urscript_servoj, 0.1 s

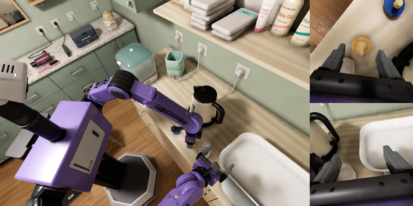R joints 105 22 61 82 86 9 19, 674 48 179, 57 68 -46, 77 -64 0, 94. L joints 131 -12 3 86 22 -52 9, 558 162 56, 0 0 -100, 17 99 0, 70. Torso joints 761. Camera 555 -156 878, -24 54 -81, 97 17 -18
servoj([1.8412, 0.3864, 1.0712, 1.4324, 1.4944, 0.1623, 0.3377]) # right
rq_move(0) # right
servoj([2.2876, -0.2033, 0.0441, 1.4970, 0.3775, -0.9140, 0.1559]) # left
rq_move(65) # left
set_torso([0.761])

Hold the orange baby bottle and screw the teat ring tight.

servoj([1.8432, 0.3868, 1.0698, 1.4349, 1.4868, 0.1616, 0.3466]) # right
servoj([2.2153, -0.2073, 0.0350, 1.4787, 0.3609, -0.8466, 0.1346]) # left
